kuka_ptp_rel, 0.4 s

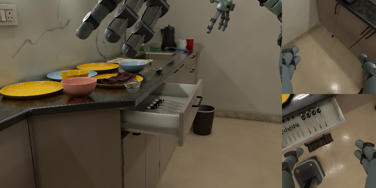R joints 36 106 113 -79 106 -50, 372 -503 418, 29 -20 -94, -39 -92 8, 109, tips 0 -64 146, 12 62 147, -12 62 147. L joints 34 104 106 -102 96 -37, 428 597 455, 46 46 -76, 71 -70 1, 123, tips 0 70 146, 12 -69 147, -12 -69 147. Torso joints 551. Camera 280 894 470, 31 -91 -27, -95 -32 -1

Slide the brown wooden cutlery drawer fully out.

R: PTP_REL {A1 -7.41, A2 1.38, A3 -4.52, A4 8.91, A5 -7.64, A6 10.30}
R: GRIP(89.7)
R: SET_thumb({thumb_x 0.0, thumb_y 7.8, thumb_z -0.3})
R: SET_index({index_x 0.0, index_y -8.9, index_z -0.4})
R: SET_middle({middle_x 0.0, middle_y -8.9, middle_z -0.4})
L: PTP_REL {A1 -2.27, A2 -5.92, A3 -0.18, A4 4.04, A5 3.52, A6 11.16}
L: GRIP(98.0)
L: SET_thumb({thumb_x 0.0, thumb_y -17.0, thumb_z 3.8})
L: SET_index({index_x 0.0, index_y 15.2, index_z 3.0})
L: SET_middle({middle_x 0.0, middle_y 15.2, middle_z 3.0})
